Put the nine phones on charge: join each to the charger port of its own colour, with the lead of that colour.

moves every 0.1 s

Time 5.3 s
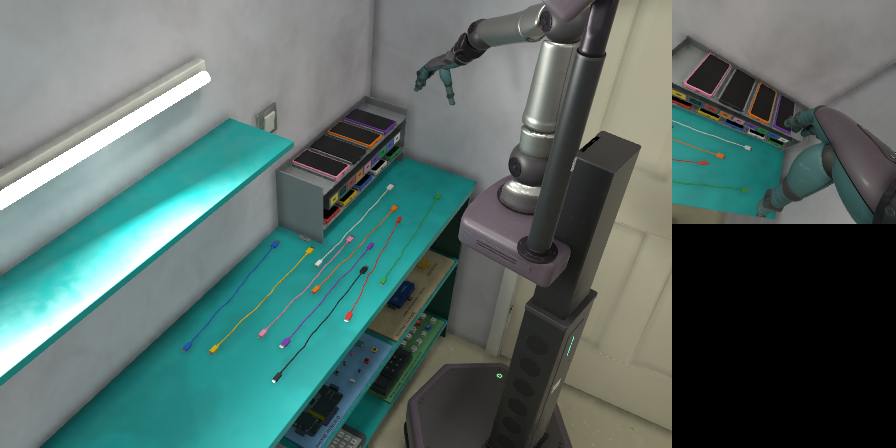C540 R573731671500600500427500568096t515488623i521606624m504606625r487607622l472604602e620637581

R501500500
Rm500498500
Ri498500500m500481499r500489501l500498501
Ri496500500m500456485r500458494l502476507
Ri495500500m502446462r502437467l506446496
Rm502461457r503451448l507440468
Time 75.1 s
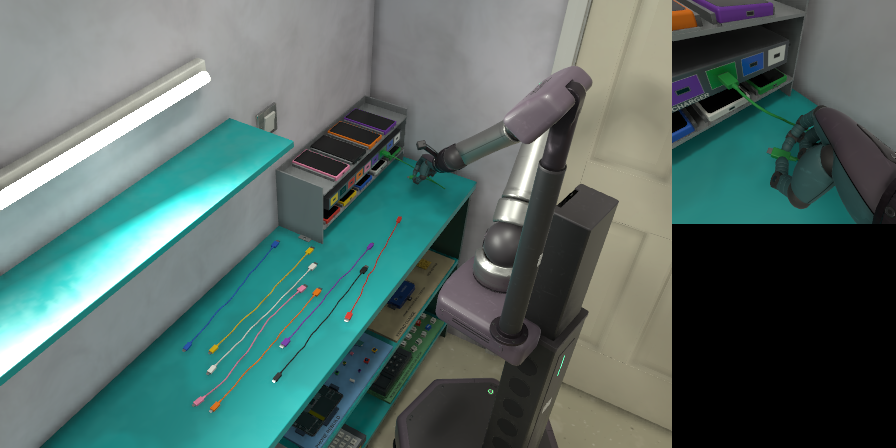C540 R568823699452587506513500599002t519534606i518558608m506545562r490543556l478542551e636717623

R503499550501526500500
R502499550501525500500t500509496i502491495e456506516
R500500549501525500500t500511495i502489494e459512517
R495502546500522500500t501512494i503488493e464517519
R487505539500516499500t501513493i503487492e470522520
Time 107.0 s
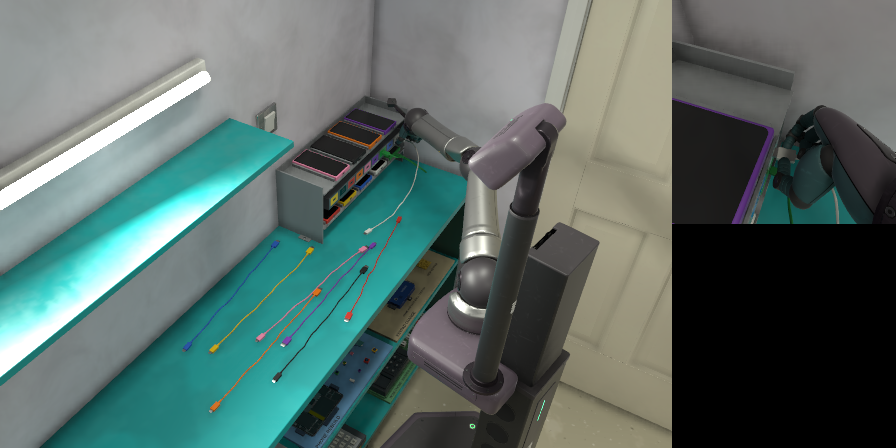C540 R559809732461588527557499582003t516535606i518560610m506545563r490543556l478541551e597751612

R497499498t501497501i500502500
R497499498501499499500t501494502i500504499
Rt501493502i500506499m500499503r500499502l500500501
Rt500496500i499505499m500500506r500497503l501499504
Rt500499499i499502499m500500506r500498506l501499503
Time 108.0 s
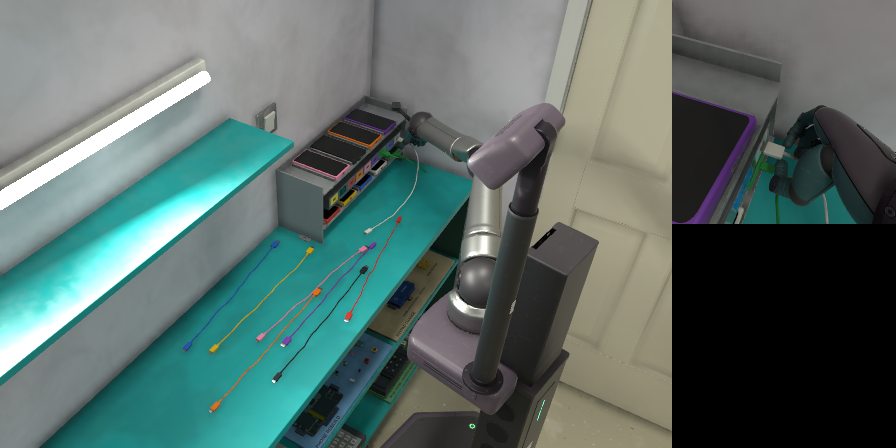C540 R563811729461588527556499583006t518531607i518562608m506543574r490540566l478539559e601748611

Ri500495500
Rt500501500
Rt500502500
Rt499503500i500498500
Ri500499500
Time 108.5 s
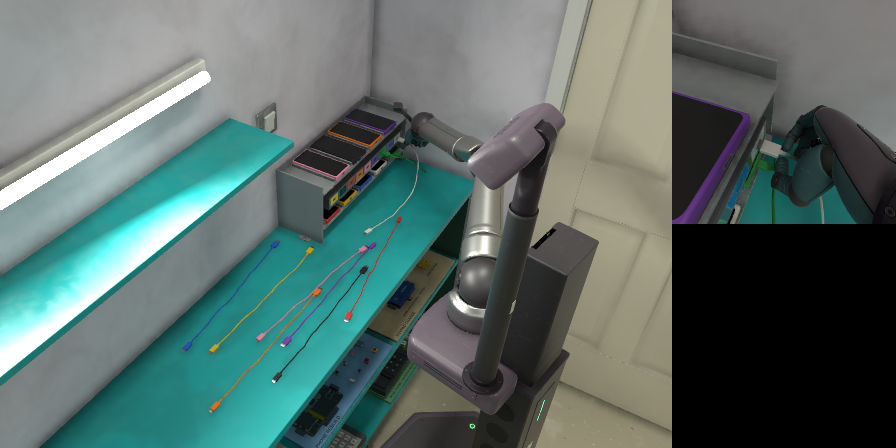C540 R563811729461588526556500583001t517535607i518558608m506543574r490540566l478539559e603748610

Rt500505497i501493497m500500499r500500499l501500499
Rt500502500i500499500m500501501r499500500l501500500
R499499499t501506497i501494497m500500499r500500499l500500499
R496497500t500500501i499503501m500500501r500500501l500500501
R491496502m500500501
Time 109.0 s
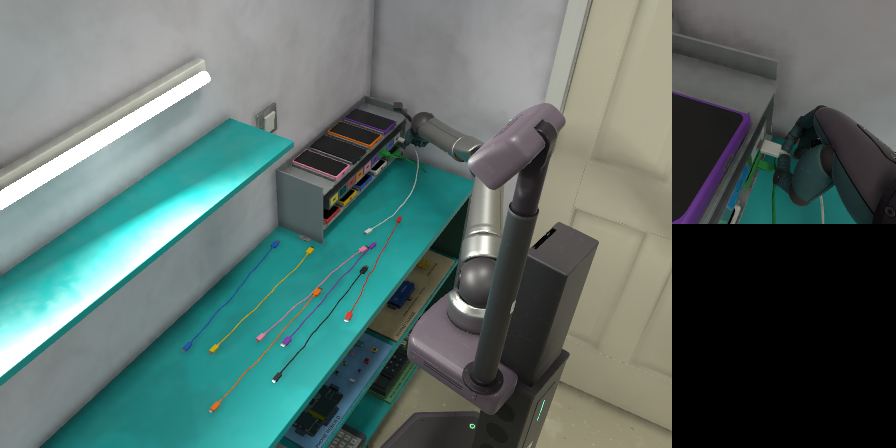C540 R563811729461588526556500583000t517538606i519556607m506543574r490540566l479539559e602748610

R487496503t500498501i499503501
R484496504i500502501
R480497504t502499500
R478499503t501500500
R479499501i501495499
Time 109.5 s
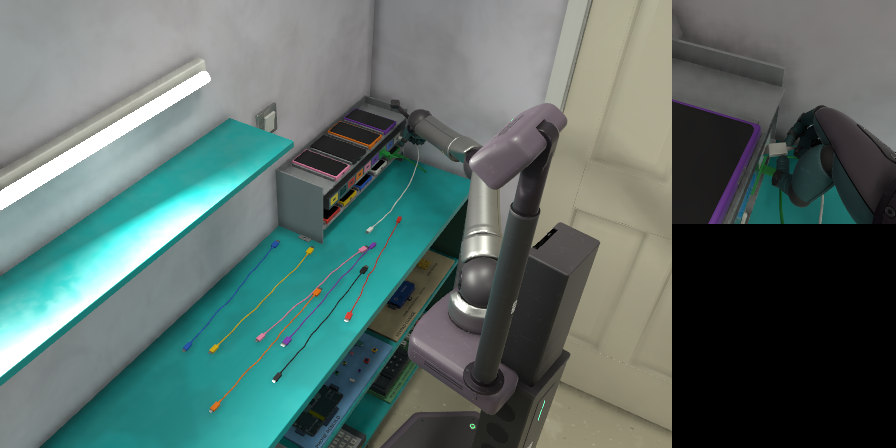C540 R561810731462588527557500582003t518536606i517565610m506543574r490540567l479539560e599750612

R481499500i501492498
Ri502489497
Rt501496499i502490495
R488500497t502496499i502489494
R489501496t502493499i502491493
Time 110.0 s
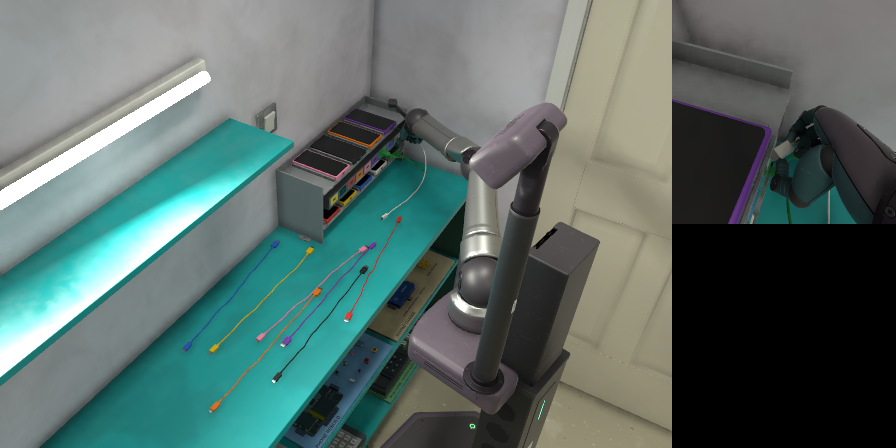C540 R559810732461588527557500582011t517531606i516570610m506543574r490540567l479539560e597751612

Rt501495500
R493500494t500498501i502488494
R505500489i503487494
R517500485i503486494
R518500485i503485495
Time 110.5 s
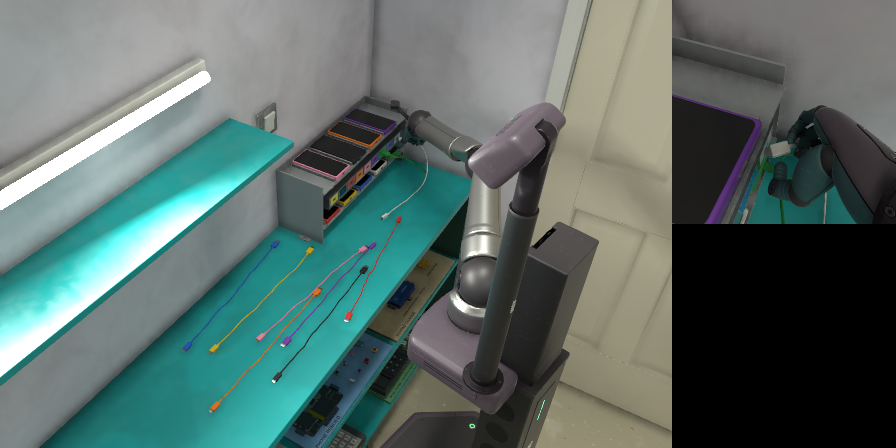C540 R562810729461588526556500583010t518528607i518563605m506543574r490540567l479539560e600749611

hold
Ri499501502
Ri498507504
Ri498508504
hold
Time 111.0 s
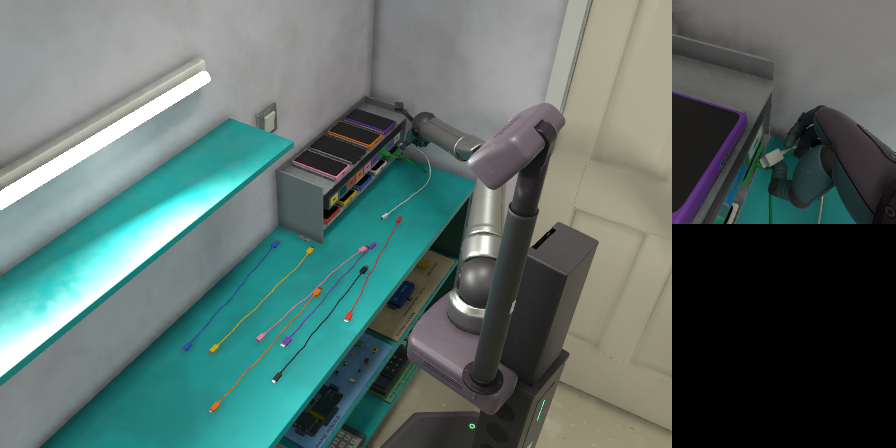C540 R564810728461588526556500583011t518528607i518564607m506543574r490540567l479539560e604746610

hold
Ri500501500
R501498499
hold
hold
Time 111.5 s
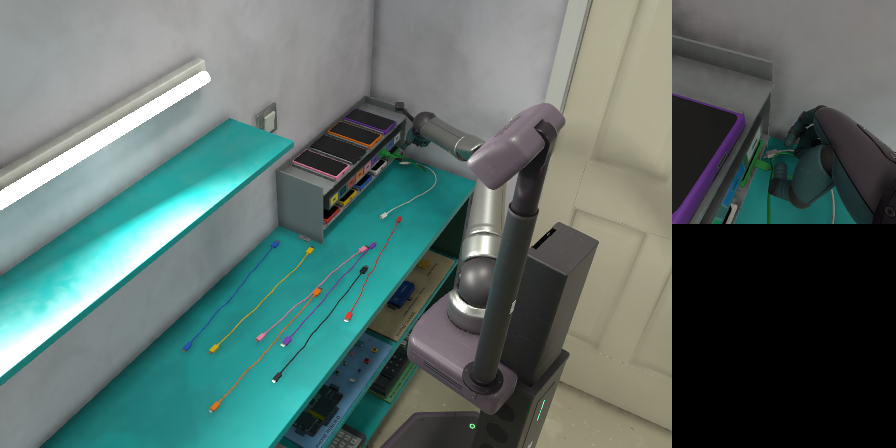C540 R564810728461588526556500583011t518528607i518565608m506543574r490540567l479539560e604746610

hold
hold
hold
hold
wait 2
R500500499e499498501
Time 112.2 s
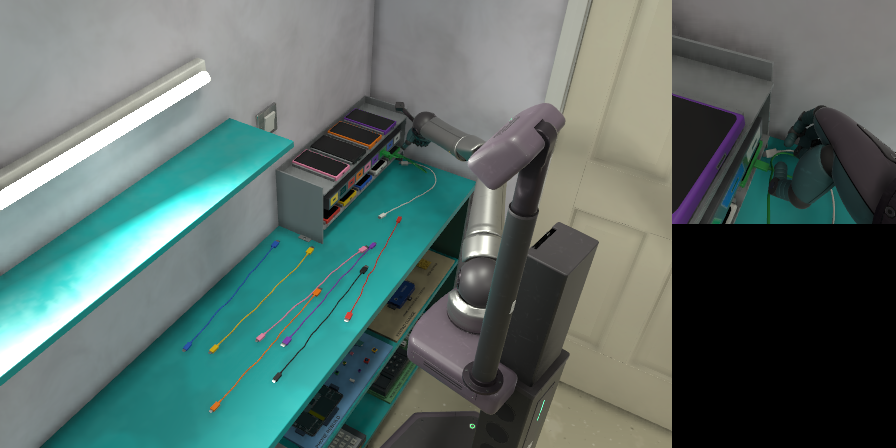C540 R565810728461588526556500583011t518528607i518565608m506543574r490540567l479539560e604746610

Re498496502
Re498492502
Re498490503
R500499498e498488503
Re498487504
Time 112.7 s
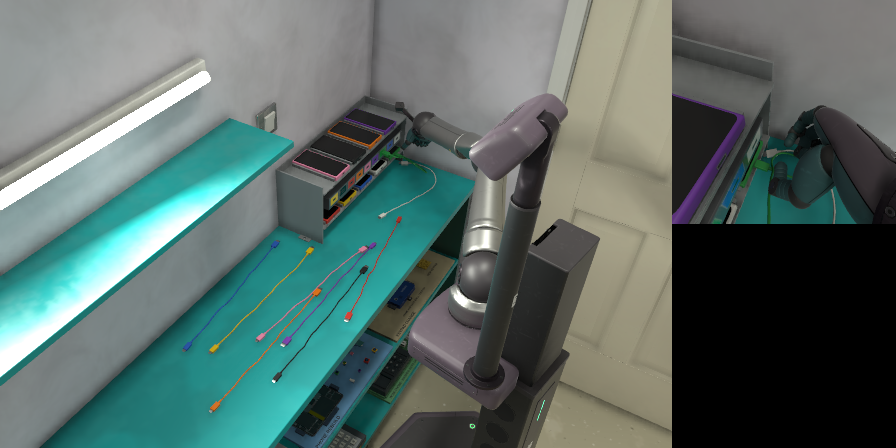C540 R564810728461588526556500583011t518528607i518565608m506543574r490540567l479539560e603743610

Re498487504
Re498487504
Re497488504
R501498499e497490503
Re498493502
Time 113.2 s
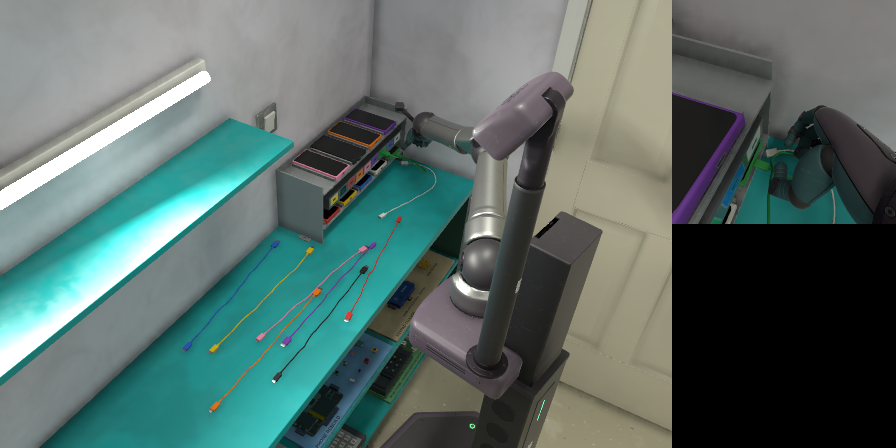C540 R565811728461588526556500583011t518528607i518565608m506543574r490540567l479539560e603738612

hold
hold
hold
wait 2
R499498497
R498498496 B500498500
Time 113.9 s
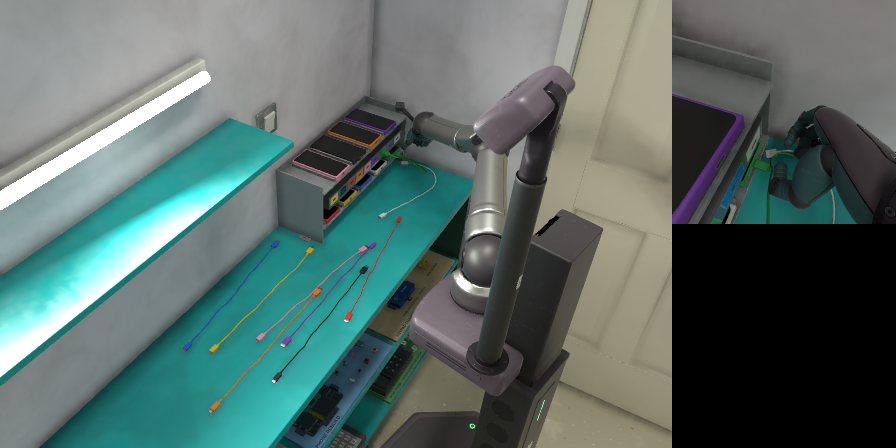C540 R565810728461588526556500583011t518528607i518565608m506543574r490540567l479539560e602737612

R498499495 B501496500
R497499494 B501494500
R497499493 B501493500
R495498490 B501492500
R494498488 B502491500
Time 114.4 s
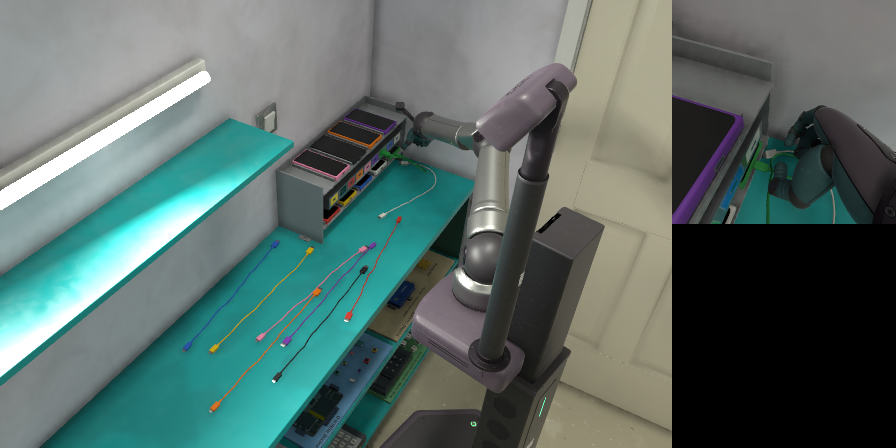C540 R565810728461588526556500583011t518528607i518565608m506543574r490540567l479539560e604735614

R493498487 B503489500
R491499486 B503488500
R491499485 B502487500
R491499483 B502486500
R490498482 B503485500
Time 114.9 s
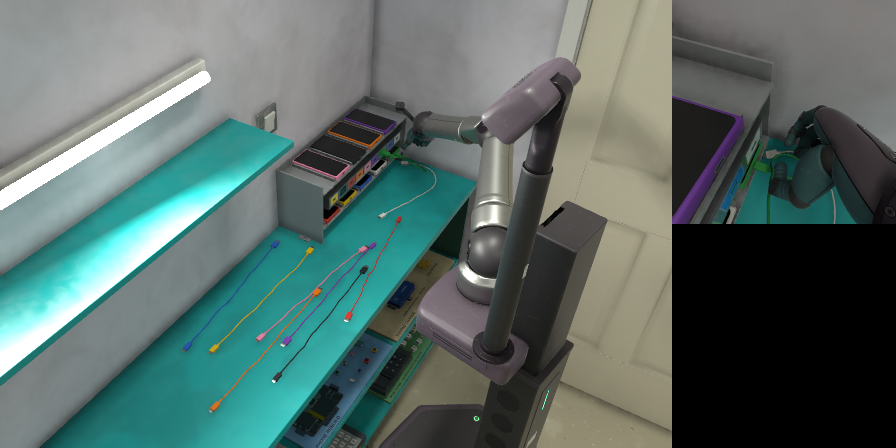C540 R565810729461588526556500583011t518528607i518565608m506543574r490540567l479539560e607729618

R490498482 B503484500
R488499481 B503484500
R488499480 B503483500
R489499479 B504483500
R488499479 B504482500
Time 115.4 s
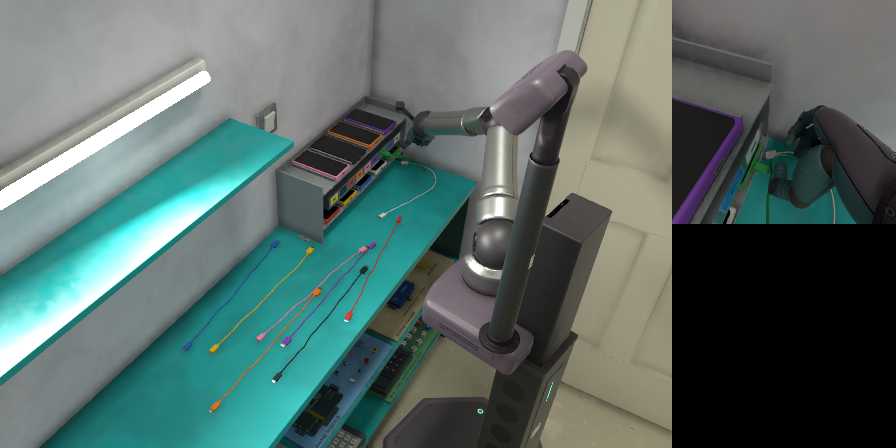C540 R565810729461588526556500583011t518528607i518565608m506543574r490540567l479539560e609723623

R489499479 B503482500
R489498479 B503483499
R489499479 B503483499
R488498480 B503484500
R488500481 B503484501
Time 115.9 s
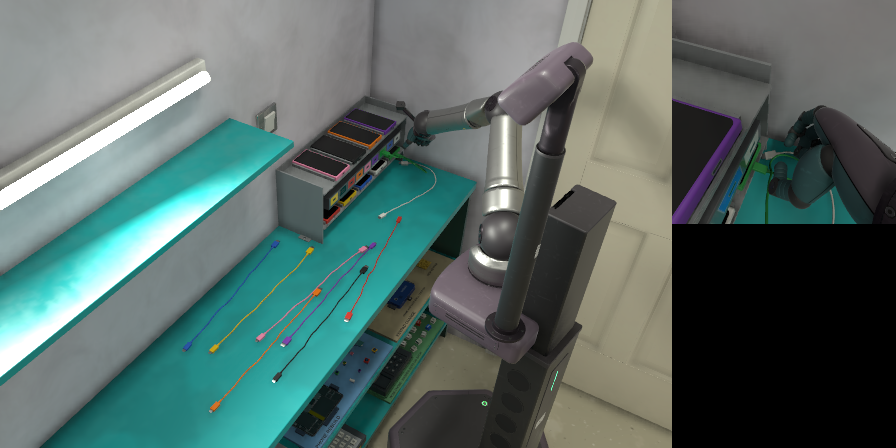C540 R565810729461588526556500583011t518528607i518565608m506543574r490540567l479539560e612717628

R490499482 B503484500
R490499482 B503485500
R491499483 B503486500
R491498484 B503488500
R491499485 B502488499
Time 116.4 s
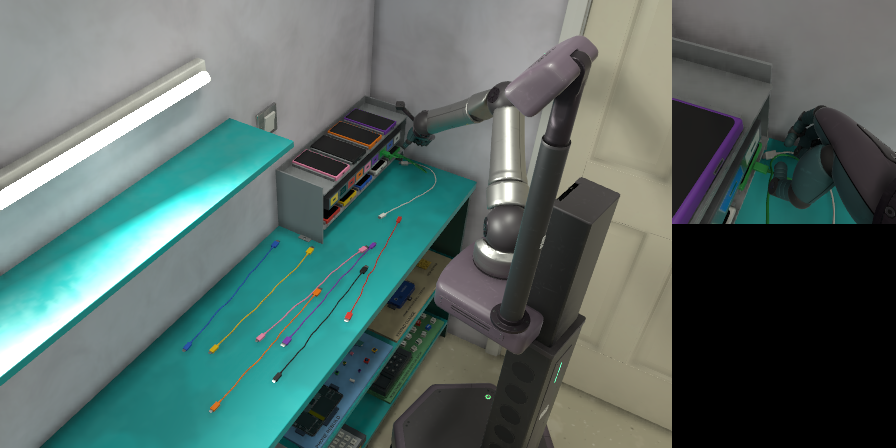C540 R565810729461588526556500583011t518528607i518565608m506543574r490540567l479539560e613714633

R493499487 B502490500
R494499488 B501491500
R495499490 B501493500
R495499491 B501494500
R497499493 B501495500
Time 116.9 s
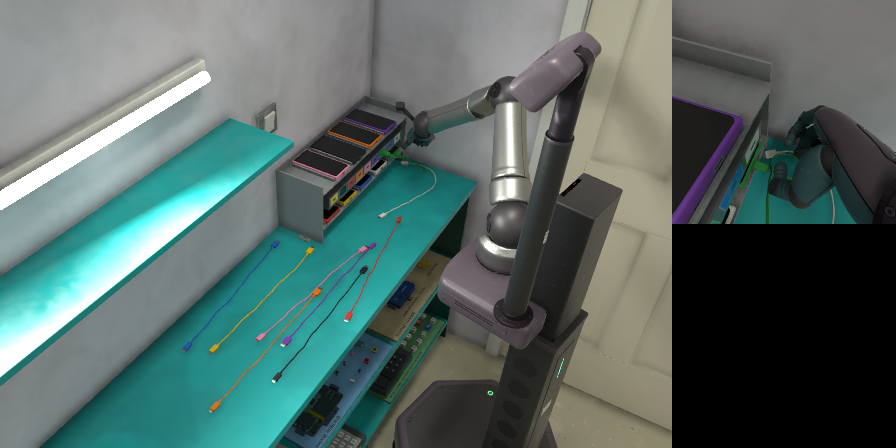C540 R565810728461588526556500583011t518528607i518565608m506543574r490540567l479539560e615712635

R497499495
B501498500
hold
hold
hold
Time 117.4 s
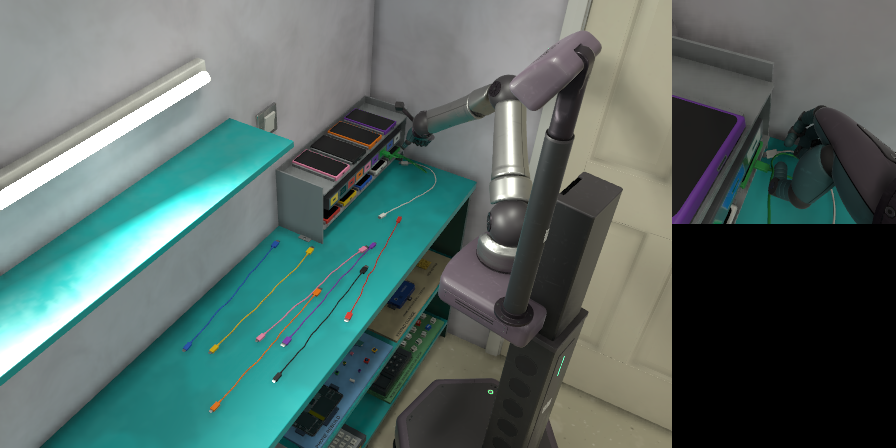C540 R565810728461588526556500583011t518528607i518565608m506543574r490540567l479539560e615711636

hold
R508487493t500501499i500499500
R514476487500499500500t500498499i500502500
R517471478500494500500t500498500
R514476470501489501500
R508485463501482501500
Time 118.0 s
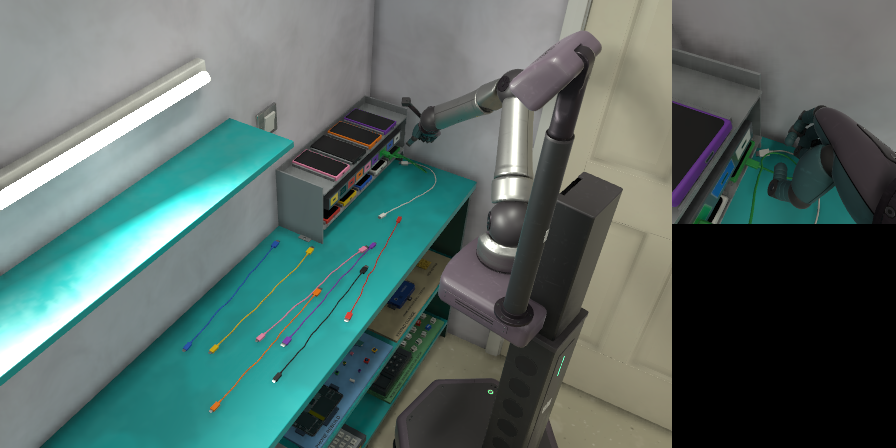C540 R569803723460588525552500585014t518527606i518567608m506543574r490540567l479539560e619704630

R503493459501478501500
R500498457500476501500
R498502457500475502500
R495505459500475502500
R493508461500475502500
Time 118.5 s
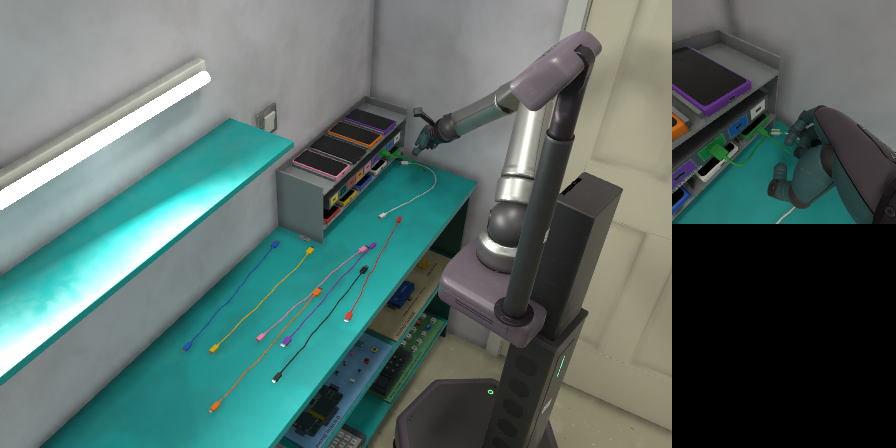C540 R568802706452587511523500597014t518527607i518567608m506543574r490540567l479539560e630698623

R490511463500474502500
R487515465500474502500
R484519467500474502500
R482522469500475502500
R479526471500475502500
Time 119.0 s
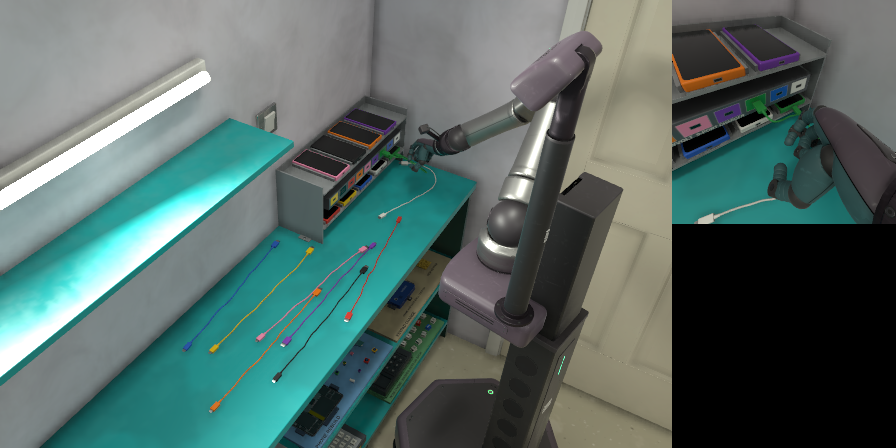C540 R563808692450586494488500599014t518527607i518567608m506543574r490540567l479539560e642706624

R478528472500475502500
R477529474500475502500
R478529474499475502500
R479530474499475501500
R480530473499475501500e489525519
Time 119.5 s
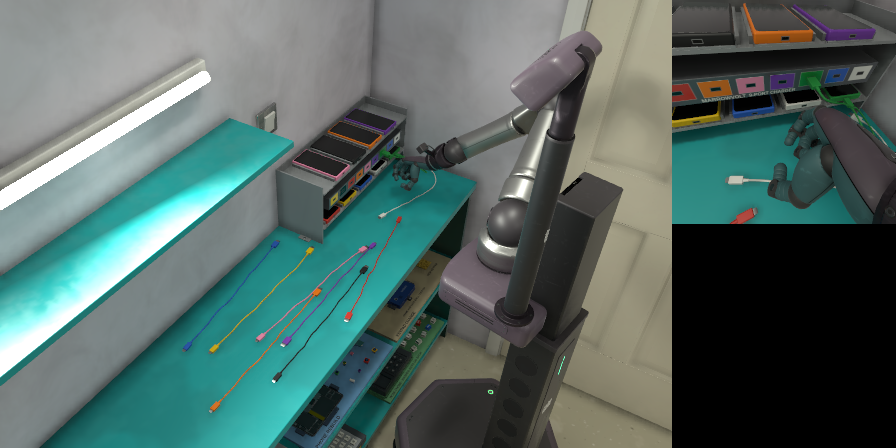C540 R554820681453585476454500589014t518527607i518567608m506543574r490540567l479539560e645718632

R482531472500475501500e488525518
R485529473499476501500
R490521479499483501500
hold
hold
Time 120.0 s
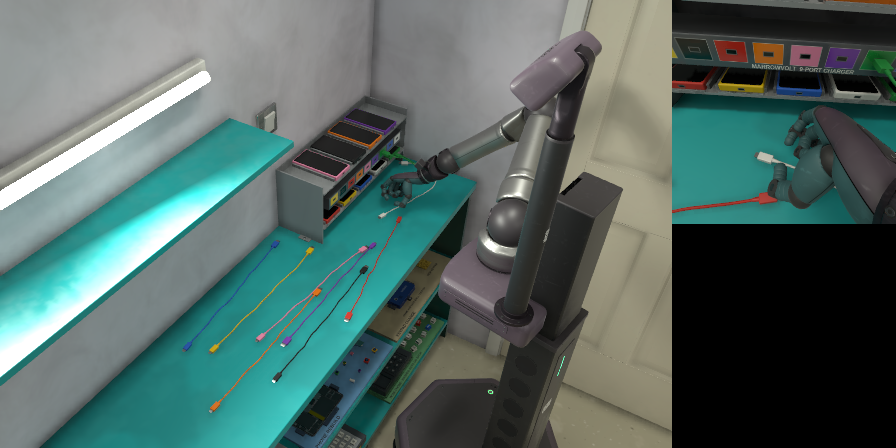C540 R548830672461584463431500573014t518527607i518567608m506543574r490540567l479539560e641726637

hold
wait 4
R500500499
R499500500
hold
hold
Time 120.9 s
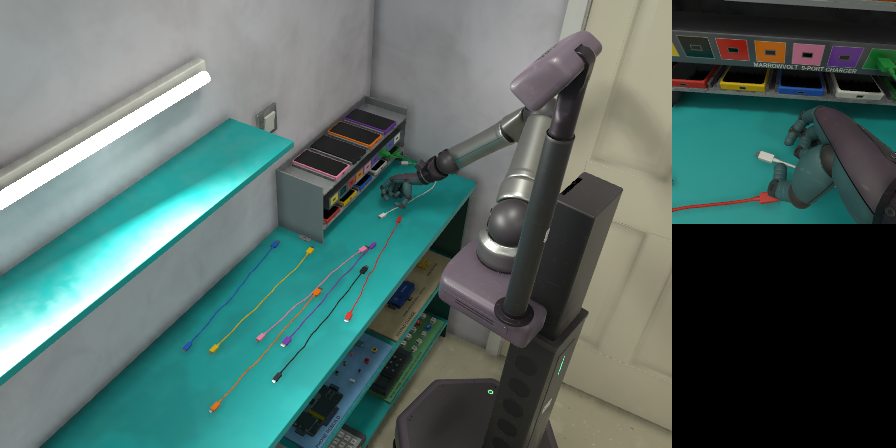C540 R548831672461584462431500572014t518527607i518567608m506543574r490540567l479539560e640726638

hold
hold
R495505495t500502499i500498499r500500499
R489512492t500505498i500496498m500500498r500500498l500500498
R484518489t500502500i500498500m500500499r500500499l500500499
R484520490501501500500t500504499i500496499m500500498r500500498l500500498
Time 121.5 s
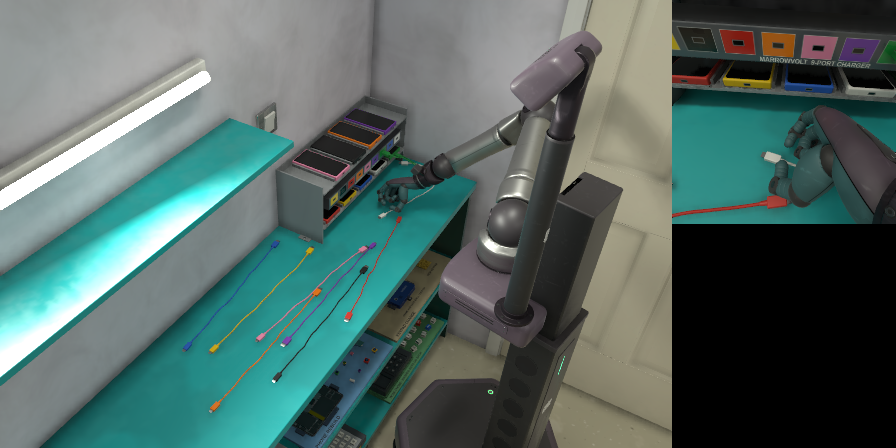C540 R545835670461584462431500572009t518530606i518565607m506543573r490540565l478539559e639729639

R488520492t500499500i500500501m500500501r500500501l500500501
R493518495t500498501i500501501
R497516497
R499513498
R500508499
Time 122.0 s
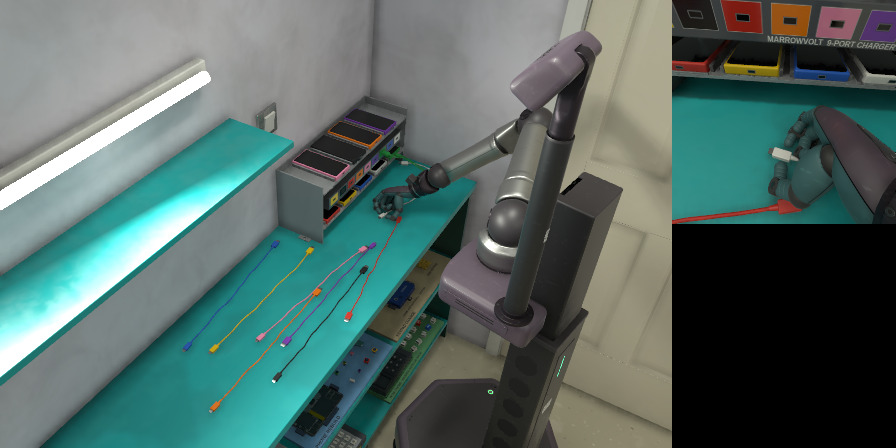C540 R542841669460584463432500573011t518528606i518565608m506543574r490540566l478539559e639737642

hold
R501504499500500500500
Rt499505500i500495500
hold
hold
Ri500496501
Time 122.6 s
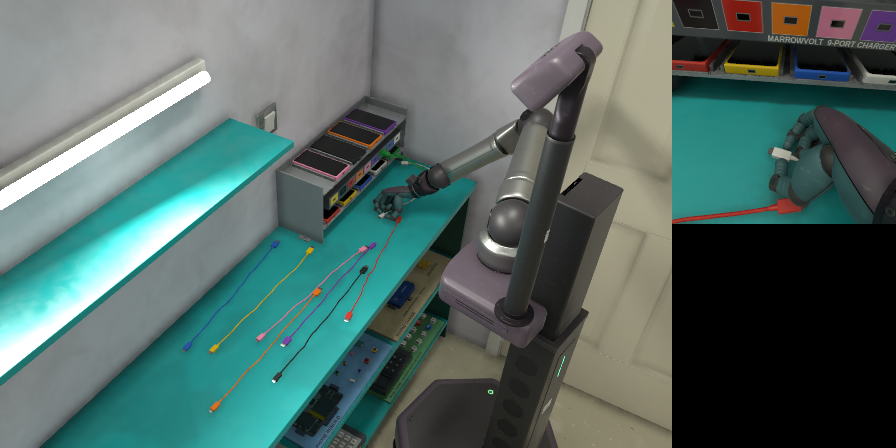C540 R542841669460584464431499573005t518532606i518561607m506543574r490540566l478539559e640738642

Ri500496501
Rt499498501i500496501
Rt499499500i500500501
Rt500503499i501498499m500500499r500500499l501500499
Rt500507497i501495497m500500497r500500497l501500497
Rt500509496i501492496
R501501498m500500497r500500497l501500497
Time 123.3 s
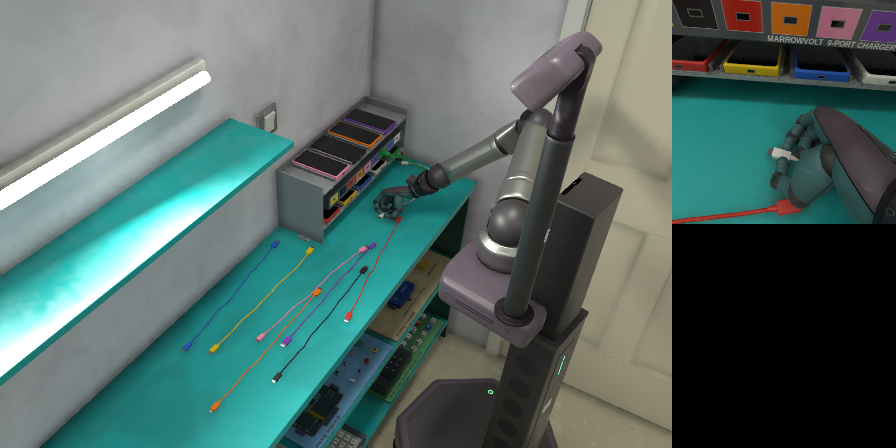C540 R542841669460584464431499573002t518534605i519558607m507543571r490540564l479539557e640738642

R501497498t500508497i501491496m500500497r500500497
R506488495499499500500m500500497r500500497l501501498
R513478491499496500500i502491496m500500497r500500497l500500498
R524474484500492500500t500505498i501494497m500500497r500500497l500500498
R536480476500487500500t500503499i501496498m500500497l500500498
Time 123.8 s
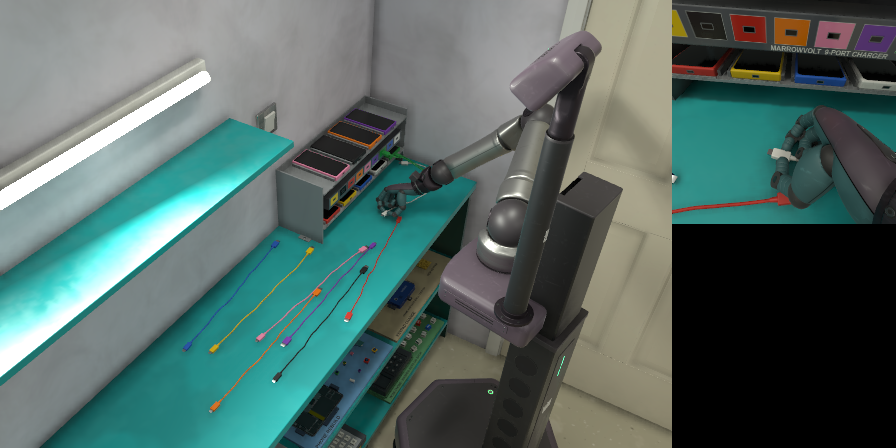C540 R545836667462584462429500570001t518534606i519558608m507543567r490540560l479539554e641732639

R545489470500484500500m500500497r500501498l500501498
R550494468500482500500t500504498m500501498
R552496467500482500500t500505498i501495497m500501498r500501499l500501499
R552497466499482500500t500506497i501494496m500501499r499501499l500501499
R552498466499482500500t501507497i501493496
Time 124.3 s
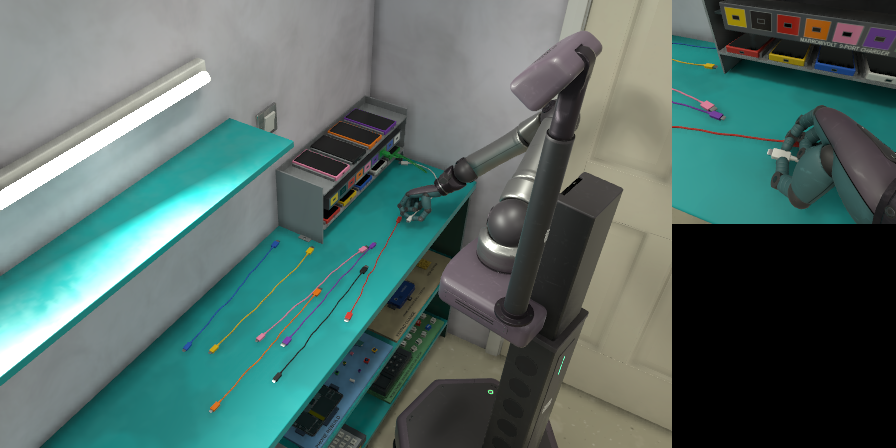C540 R564833654471584454415499553002t518534606i519558608m507545563r490541557l478541551e651726632

R551497466499482500500t501508496r500501499
R550497465500481500500i502492495r500501499
R548497462500481500500
R541498457500480500500r500501499e509486486
R532499451500480499500e504486489
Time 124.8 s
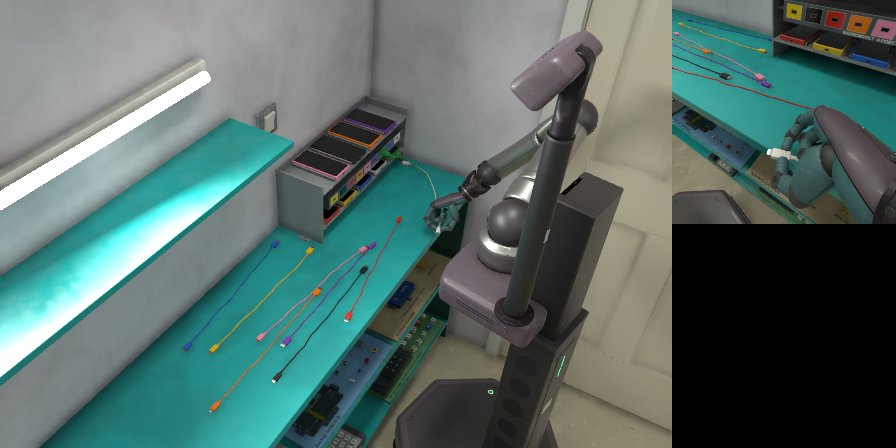C540 R584832639483584449404499529002t518534606i519557608m507545563r490542556l478541551e659721624

R518500445500480499500
R505500442500481499500
R494501440500482500500t501507497i501493496l500501500
R487501440500483500500t501504498i500495497m500500499
R487500450499486500500t500503499i499496498
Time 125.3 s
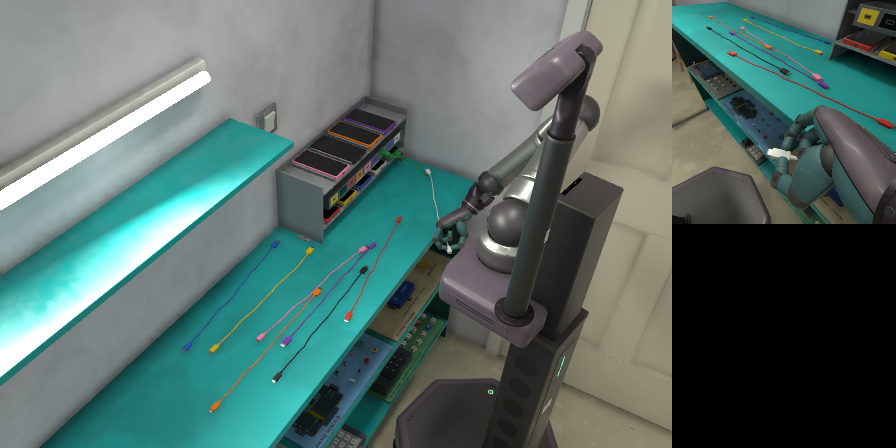C540 R587833617498584446400500504002t518534606i519557608m507545563r490543556l478542551e657717623

R491500468m500500501
Rm500500501
R499500495500499500500r500500501l501499501
hold
hold
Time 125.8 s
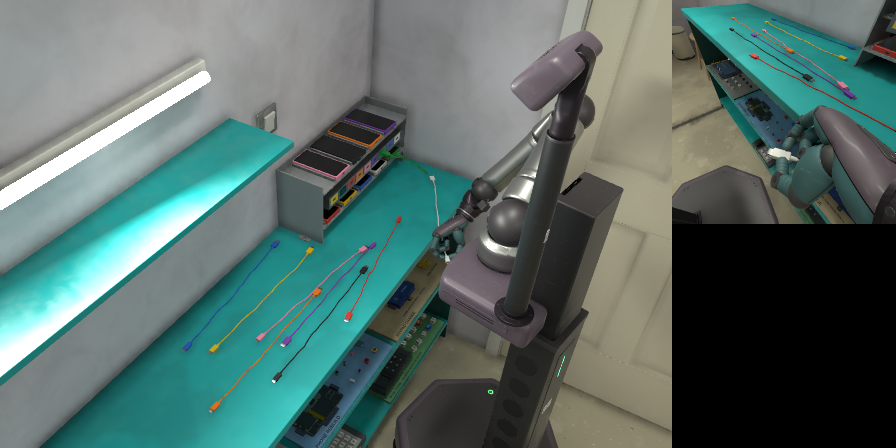C540 R585833609502584446400500496002t518534606i518558608m507545563r490543557l479541552e655717625

hold
R487500485
R474501471
R459501464500501500500
R451501470500504500500
R446500485500510500500
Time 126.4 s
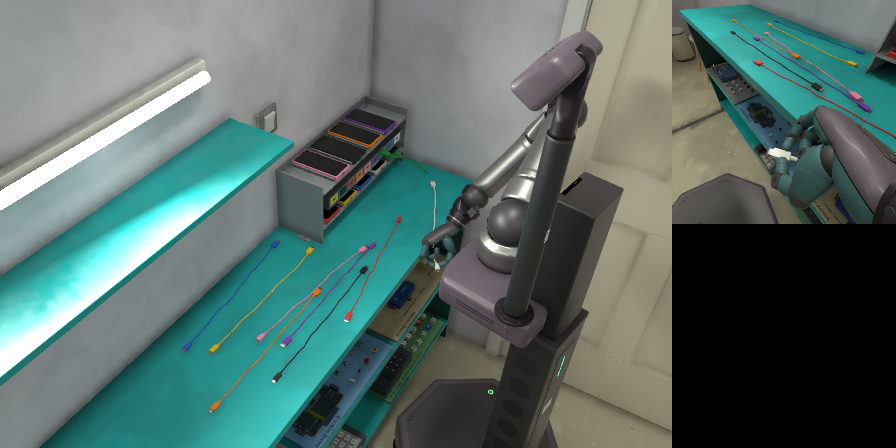C540 R575833600501584446400500497002t518534606i518558608m507545563r490543557l479541552e651719629

R444500500500515500500t501504498
R444499513500519500500t501505498i501495497
R445500519500520501500t501506497i501494496r499500499l500501499
R450505520501519501500i501493496
R458512518501516501500t501508497m500500499
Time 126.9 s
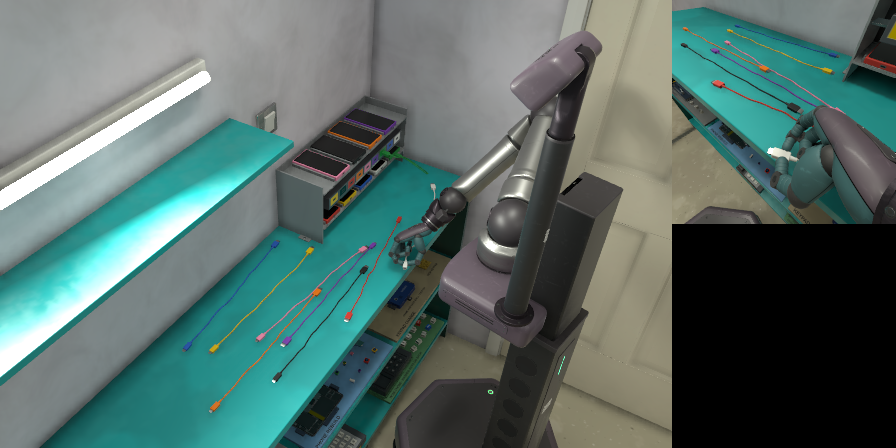C540 R552834604489584447402500520002t519534606i518557608m507545563r490543556l478542551e644727636

R471519512500511500500t501509496i502492495
R484524507
R494519502t500508497i501492496
Rt500505498i501494497r500501499
Rt500504499i501495498r500501500
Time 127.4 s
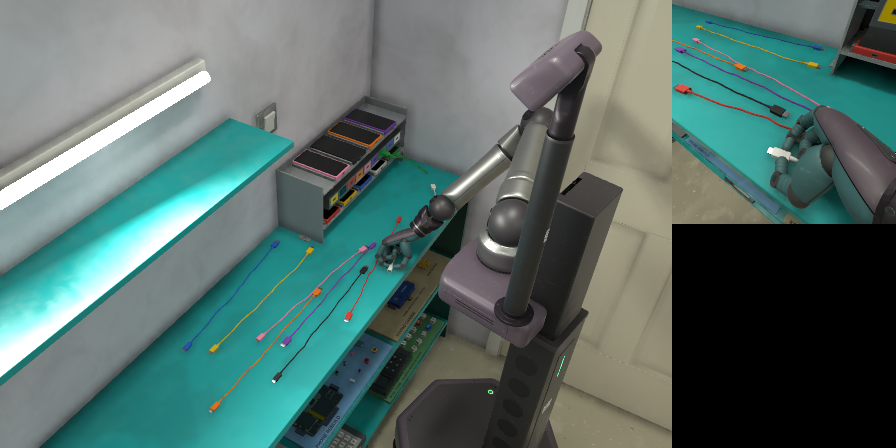C540 R544841608484584448404500529002t519534606i518558608m507545562r489543556l478542551e641737641

Rt500504498m500500501
hold
hold
Rt500502499i500497499
Rt500500501i500499500m500500499
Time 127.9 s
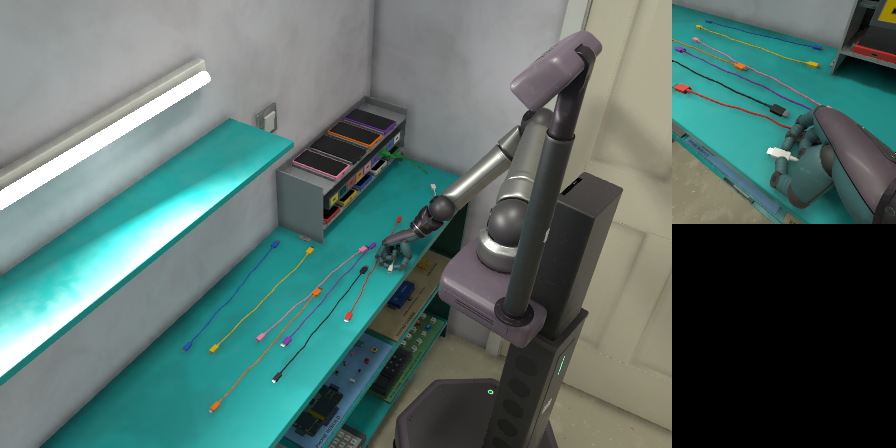C540 R544841608484584448404500529002t519534606i519557608m507545563r490543556l478542551e641738641

Rt500498500i500502500
Rt500496500i500505500
Rt499491500i499510500m500499503r500499502l500499501
Ri499511500m500499507r500498506l501497503
R500500500t498494500i498509500m500498507r500499504l500499503
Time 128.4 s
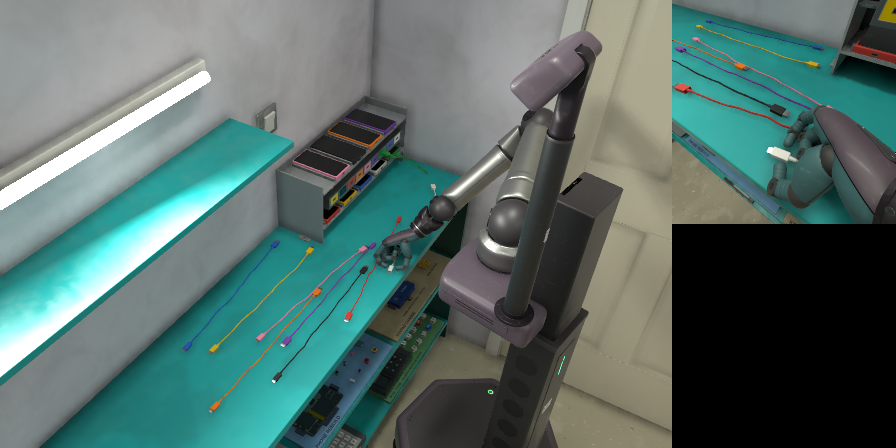C540 R544841607484584448404500529014t518526606i518566608m507544566r490542559l478541552e641738641

Rt498497500i498506500m500500506r500497504l500500504
R500496500i499503500m500500506r500499506l501499506
R500487500t499504499i500496499m500501503r500499504l501499504
R500474499t500508498i501491498m500501498r500501499l501500500
R500459499t501510497i502489497m500500497r500500497l501500497
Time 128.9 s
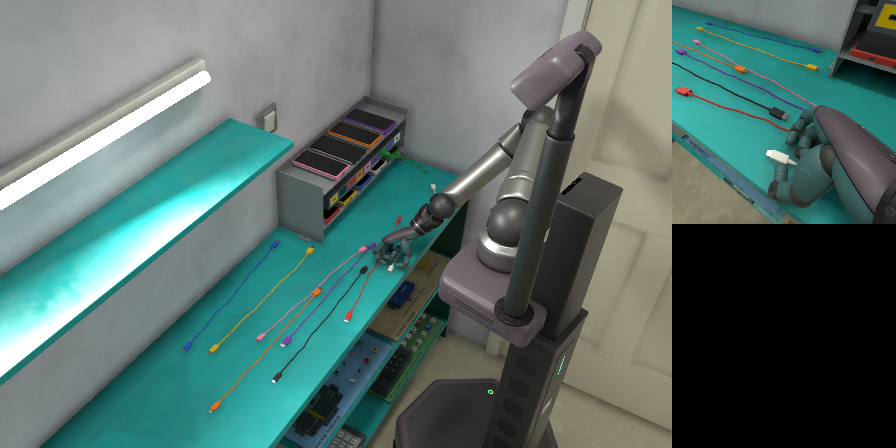C540 R544838608484584448404500529013t517527605i517567606m507544572r490540565l479540558e641734640

R500459498t501499501i500501501m500500502r500500502l500499502
R500471499t500496502m500500502r500500502l500500502
Rm500500503r500500502l500500502
R501495499r500500501l500500501
Rt500499500
